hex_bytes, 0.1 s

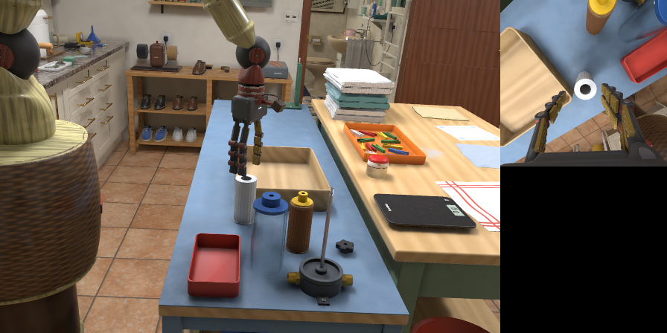R 17 431 1096, 0 100 -1, -52 0 -85, 76. Base. Camera 597, 2 37 93, 100 -5 0

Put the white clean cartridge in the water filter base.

80181C8588008008006BC800800800
